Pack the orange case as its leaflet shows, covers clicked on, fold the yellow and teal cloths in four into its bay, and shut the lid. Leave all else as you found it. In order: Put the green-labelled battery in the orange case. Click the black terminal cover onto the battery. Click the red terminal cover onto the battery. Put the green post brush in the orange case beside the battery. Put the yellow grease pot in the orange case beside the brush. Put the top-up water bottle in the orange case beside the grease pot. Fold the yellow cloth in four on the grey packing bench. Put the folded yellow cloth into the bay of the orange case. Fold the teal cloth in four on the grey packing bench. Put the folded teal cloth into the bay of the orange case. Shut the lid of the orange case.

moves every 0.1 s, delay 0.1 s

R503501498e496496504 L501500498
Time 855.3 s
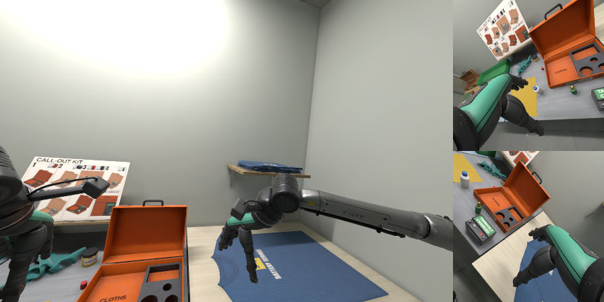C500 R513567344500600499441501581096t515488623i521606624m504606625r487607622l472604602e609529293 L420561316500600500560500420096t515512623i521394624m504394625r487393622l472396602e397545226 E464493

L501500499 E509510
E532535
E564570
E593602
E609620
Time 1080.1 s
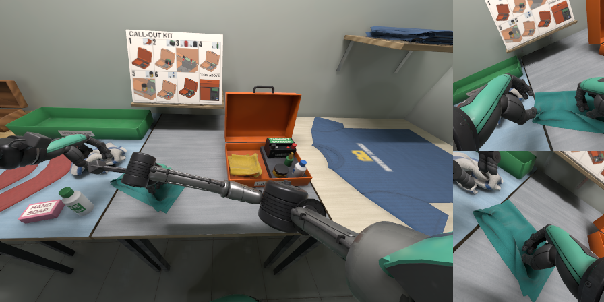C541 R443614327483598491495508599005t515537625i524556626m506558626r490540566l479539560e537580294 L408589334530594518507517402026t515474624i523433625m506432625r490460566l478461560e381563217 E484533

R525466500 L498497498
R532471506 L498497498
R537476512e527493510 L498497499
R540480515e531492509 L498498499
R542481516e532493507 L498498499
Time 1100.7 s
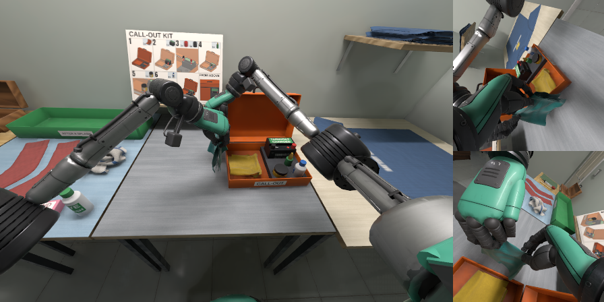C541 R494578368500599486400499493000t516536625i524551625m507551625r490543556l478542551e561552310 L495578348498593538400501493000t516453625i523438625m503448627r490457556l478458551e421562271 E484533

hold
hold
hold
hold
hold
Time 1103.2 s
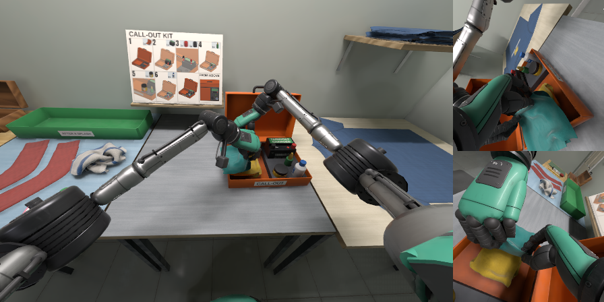C541 R522597371508599487401507492000t516536625i524551625m507551625r490543556l478542551e575558305 L524597352506592538400508496000t516453625i523438625m503448627r490457556l478458551e439565275 E484533

R520520499501499494500 L519520499500502494500e512499502
R518520499501499494500 L517521499500502494500e513501501
R517520498500499493500 L517521499501502493500e514503500
R515518499501499493500 L515518499501503493500e514504499
R512516498501499493500 L512516499501503493500e514505499
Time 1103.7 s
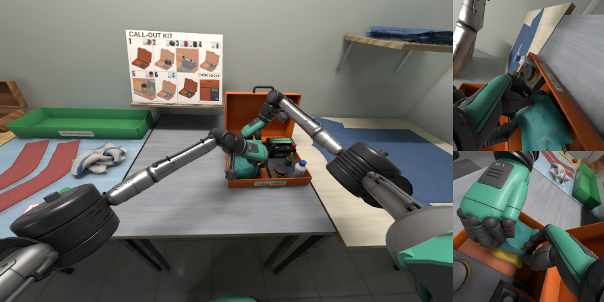C541 R532607372519597487402518490000t516536625i524551625m507551625r490543556l478542551e577560304 L534607352517591538402518500000t516453625i523438625m503448627r490457556l478458551e443564276 E484533

R507510498 L507510498
R503503498500500498500
L500500497
hold
hold
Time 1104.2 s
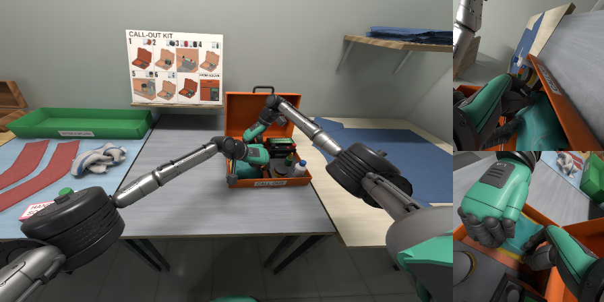C541 R535610372524596488403523490000t516536625i524551625m507551625r490543556l478542551e577560304 L537610353522590538403523503000t516453625i523438625m503448627r490457556l478458551e445566276 E484533

hold
hold
R499499498 L499499497
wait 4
Rt501519493 Lt501482492
Rt501513495i498496498m499498498r500499502l500499501 L501499498t500490496i500503499m503507495r500501502l500501501
Rt500501498i500507500m500507500r500498506l501499503 Lt499506499i500499500m503497497r500502506l501502505e505497502
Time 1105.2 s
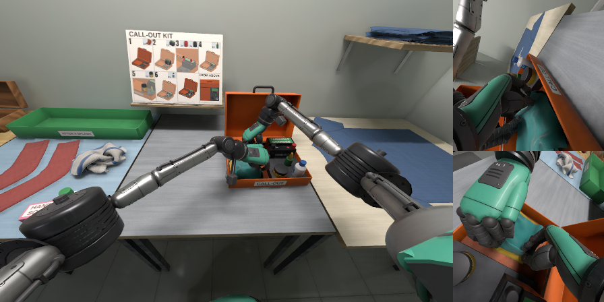C541 R535610372524596488403523490000t516536625i524551625m507551625r490543556l478542551e576560304 L536610352522590538403523503000t516453625i523438625m503448627r490457556l478458551e445566275 E484533

Rt499493500i500514501m500514501l501497506 Lt499515500i500497501m502487499r500501506l500501506
Rt499491500i500515500m500514500l501498507 Lt497519500i500497501m501487499r500502508l501502507
Rt499491501i500509500m500509501r500500502 Lt498517500
Rt500496500m500503500r500500502 Lt499508500m500497500
Ri500499500r500500502 Lt500502500
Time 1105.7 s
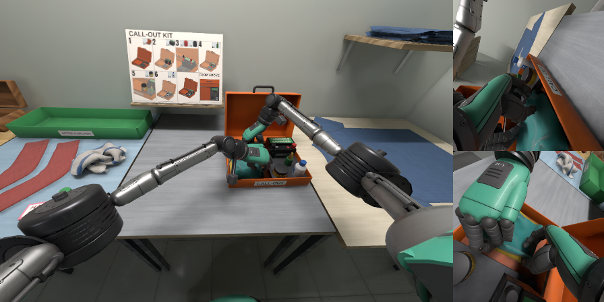C541 R535610372524596488403523490019t515530624i524565626m506564625r490541562l479539558e577560304 L537610352522590538403523503018t515468625i523435626m506436626r490459564l478461558e445564276 E484533

R501500497i500499500r500500502l500500501
R501499497r500500502 L500499498
R501498497r500500502 L500498497t500499500e504496502
R501497497 L501496497e503493503
R501495498 L500494498e503491503
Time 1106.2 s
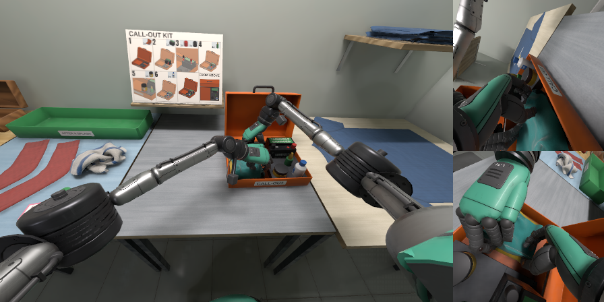C541 R535609372524596488403523490022t515528624i524565626m507566625r490540565l479539560e577560304 L537610352522590538403523503023t515472625i523435626m506434626r490460566l479461559e445564276 E484533

R501491498500501503500 L500491498500499502500e503487505
R500485498500501506500 L500485498500498505500e503481507
R500478497500501508500 L499478497499497508500e504476508
R499471497500501511500 L499470497499496510500e507471508
R499463497499502513500 L499463498499495513500e511465507
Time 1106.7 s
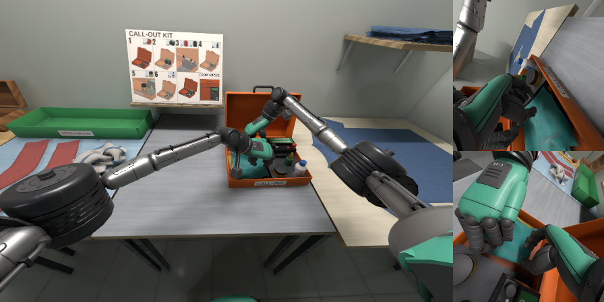C541 R535602372516598488402515491022t515528624i524565626m507566625r490540566l479539560e579559304 L536602352514592538401515499022t515472625i523435626m506434626r490460566l479461559e444555279 E484533

R499462497499502514500 L499462497499495513500e514465506
R499474497499502510500 L499474497500496509500
L499489498500498504500
R499500498
hold
